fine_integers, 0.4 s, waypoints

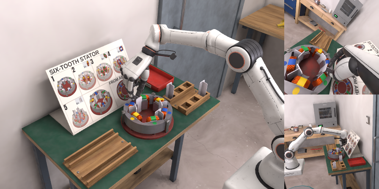R 709 161 97, -2 4 -100, 2 100 4, 0, tips 23 55 176, 29 86 177, 8 57 91, -14 53 84, -30 54 77. Base. Camera -103 924 961, 56 -56 -61, -68 -73 4
70886,16056,9688,-364,-31237,-665,0,2257,5501,17638,2924,8572,17699,754,5728,9108,-1389,5346,8420,-3001,5372,7730,0,0,0

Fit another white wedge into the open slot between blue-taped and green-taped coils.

70894,15988,10026,-362,-31248,-706,594,3561,4401,17618,2935,8651,17702,751,5731,9101,-1445,5361,8369,-2974,5396,7849,9,5,1
